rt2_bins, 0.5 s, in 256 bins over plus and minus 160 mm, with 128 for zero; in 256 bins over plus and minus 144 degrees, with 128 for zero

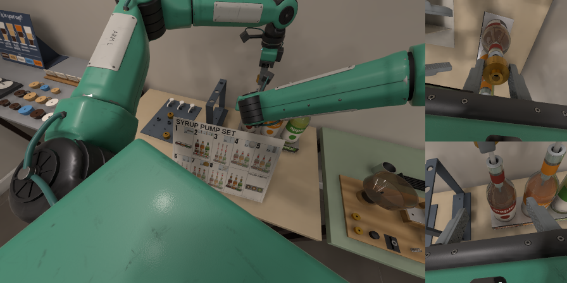R 583 177 290, 77 23 -60, 28 -96 0, 90. L 676 202 345, 0 -1 -100, 94 33 -1, 36. Base. Head 35 54. Camera 116 44 691, 47 33 -82, 57 -82 0

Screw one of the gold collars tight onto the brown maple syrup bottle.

0 128 128 128 128 128 128 46 129 126 104 128 128 128 193 128 128 128 128 128
